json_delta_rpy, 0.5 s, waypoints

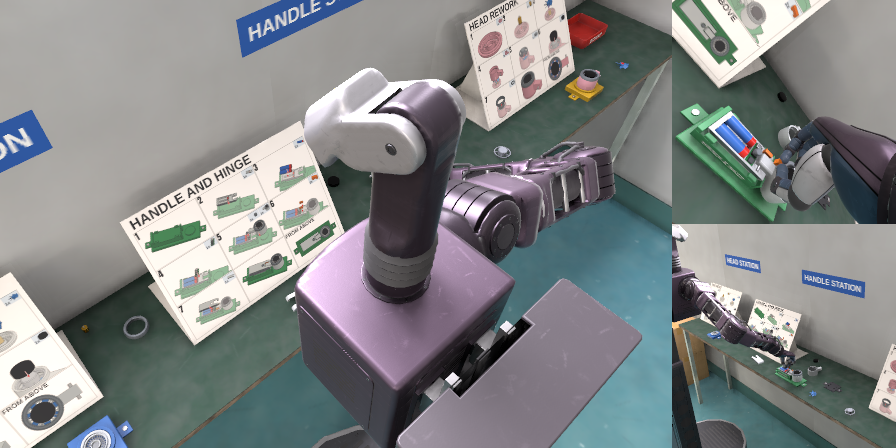R 366 -426 74, 2 -20 -98, 100 -1 2, 0, tips 15 32 90, 16 46 92, 5 37 56, -8 35 50, -18 34 45. Base. Camera -137 239 1025, 47 -42 -78, -66 -75 0

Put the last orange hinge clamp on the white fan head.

{"arm": {"position": {"x": -0.1, "y": -0.6, "z": -11.6}, "rotation": {"roll": 1.6, "pitch": 0.9, "yaw": 0.8}, "thumb": {"thumb_x": 0.7, "thumb_y": 2.8, "thumb_z": -0.9}, "index": {"index_x": 0.6, "index_y": -3.7, "index_z": -1.9}, "middle": {"middle_x": 0.0, "middle_y": 0.0, "middle_z": 0.5}, "ring": {"ring_x": 0.0, "ring_y": 0.1, "ring_z": 0.0}, "little": {"little_x": 0.2, "little_y": 0.0, "little_z": -0.1}}, "base": {"forward": 0.0, "left": -0.2, "turn_left": 0.0}}
